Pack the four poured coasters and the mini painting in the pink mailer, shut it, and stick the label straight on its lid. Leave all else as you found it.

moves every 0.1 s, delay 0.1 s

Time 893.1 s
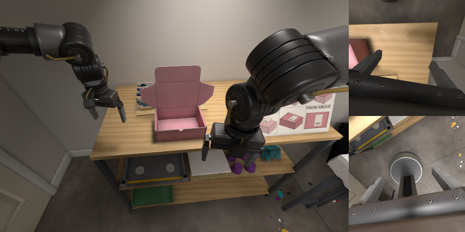C543 R531595305500600500599500483110e590510302 L430603358500600500401500517110e385516320

hold
R500498500 L500498500
R500494500e500494500 L500494500e500494500
R500488500e500488500 L500488500e500488500
R500482500e500482500 L500482500e500482500
R500477499e500478499 L500477499e500479499
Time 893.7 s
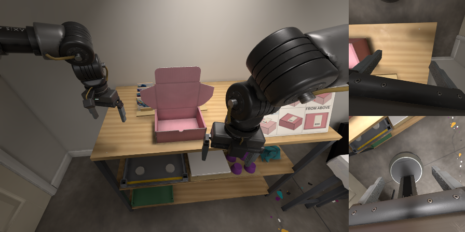C543 R531595305500600500599500483110e590509301 L430602358500600500401500517110e385515320

R500473499e501475498 L500473499e500476499
R500474499e501476499 L500474499e500476499
R500476500e500477500 L500476500e500477500
R500479500e500478500 L500478500e500478500
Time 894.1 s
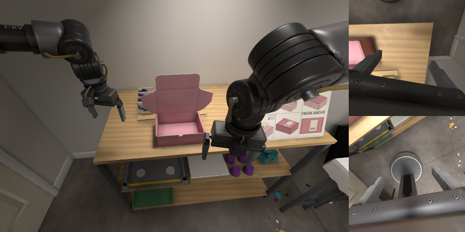C543 R531593305500600500599500483110e591509301 L430601358500600500401500517110e385515320

R500480500e500479501 L500479501e500479500
R500479500e500479500 L500479500e500478500
R500477500e500478500 L500478500e500478500
R500478500e500478500 L501478499e500478500
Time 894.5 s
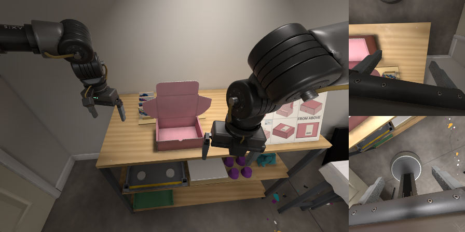C543 R531594305500600500599500483110e590509301 L430601358500600500401500517110e385515320

R500479499e500479500 L500478499e500479500
R500480499e500480500 L500480500e500480500
R500480500e500480500 L500481500e500480500
R500480500e500480500 L500480500e500480501
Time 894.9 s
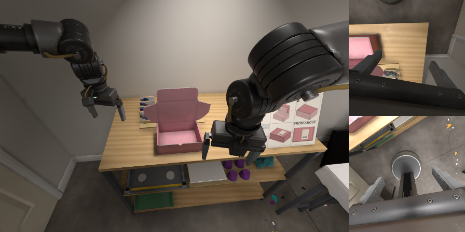C543 R531594305500600500599500483110e590508301 L430601358500600500401500517110e385514320

R500480500e500480501 L500480500e500480501
R500478500e500478500 L500478500e500478500
R500478500e500478500 L500477500e500477500
R500478500e500478500 L500477500e500478500
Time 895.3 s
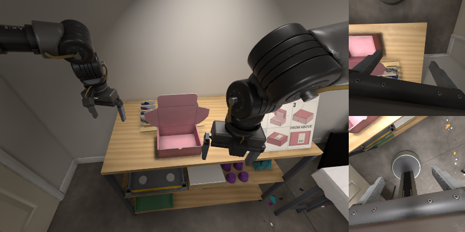C543 R531594305500600500599500483110e590509301 L430601358500600500401500517110e385515320

R500481499e500480501 L500480499e500480501
R500484500e500482502 L500485500e500481502
R500490500e500488502 L500490500e500487502
L500496500
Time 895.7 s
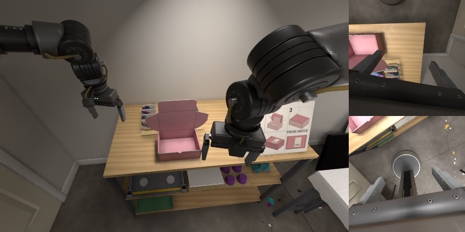C543 R531595305500600500599500483110e590510301 L430602358500600500401500517110e385516320

hold
hold
hold
hold
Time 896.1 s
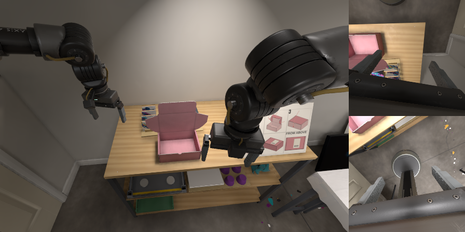C543 R531596305500600500599500483110e590510302 L430603358500600500401500517110e385516320

B500500499
B500500493
B501500482
B502500469
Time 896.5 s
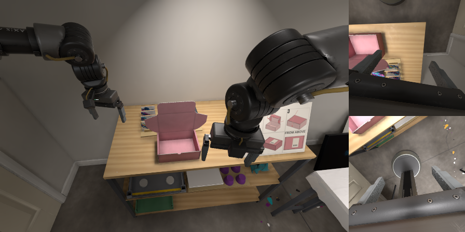C543 R531595306500600500599500483110e590510302 L430603358500600500401500517110e385516320

R503500500 L503499501 B502500458
L504499501 B502500449
R503500499 B503500440
L502499499 B503500432
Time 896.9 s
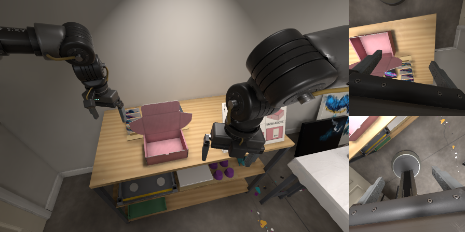C543 R531595305500600500599500483110e589510303 L430603358500600500401500517110e383516318

L501500500 B503500427
L501500500 B503500423
B504500420
B504500419
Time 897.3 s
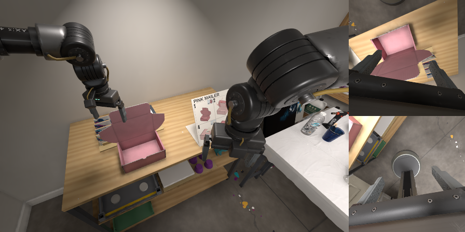C543 R531595305500600500599500483110e588510304 L431603358500600500401500517110e383516317

B504500419
B504500423
B503500427
B503500433
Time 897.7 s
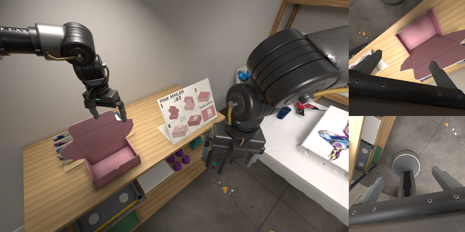C543 R531596305500600500599500483110e588510304 L431603358500600500401500517110e382516317

B503500441
B503500450
B502500460
L498500499 B501500470
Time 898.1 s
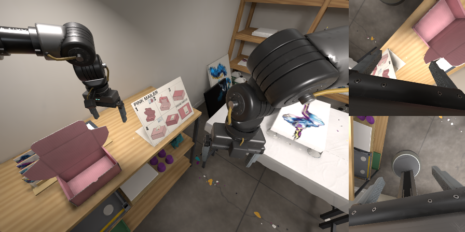C543 R531595305500600500599500483110e589510303 L430603358500600500401500517110e384516319

B501500481
B501500494
R498499500 L497500499 B502500508
B504500522
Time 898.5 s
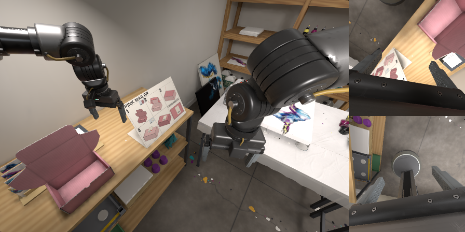C543 R531595305500600500599500483110e590510301 L430603358500600500401500517110e385516321

R497500501 B507500537
L498500501 B509500550
L498500501 B511501560
L498500500 B513501568
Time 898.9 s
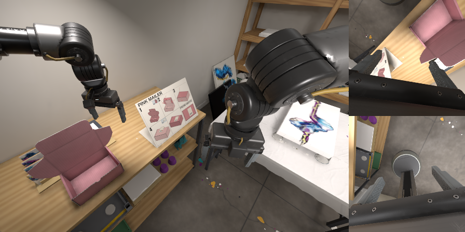C543 R531595306500600500599500483110e591510299 L430603358500600500401500517110e387516322

L498500499 B514501573
R499500500 B514501575
B514501574
B513501571
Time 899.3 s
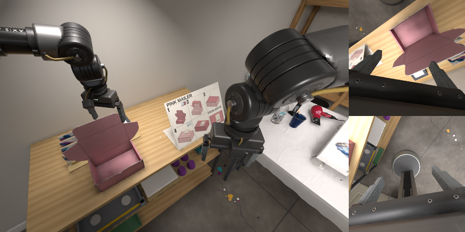C543 R531596306500600500599500483110e592510298 L429603358500600500401500517110e387516322

B512501563
B510501554
B508501543
L502499499 B505500529
